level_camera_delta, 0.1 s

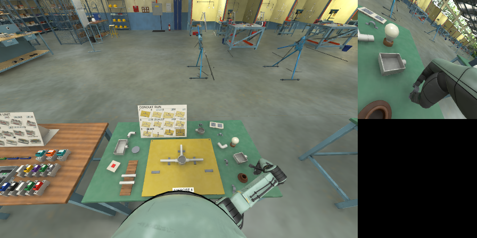R 549 857 341, 0 100 0, 61 0 79, 9, tips 20 36 148, 21 75 150, 8 54 76, -14 52 68. Base. Head 0 45. Camera 891, 0 71 71, 100 0 0

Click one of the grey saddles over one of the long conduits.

R481470504500493500491t501510498i501489497m500500501r500500500
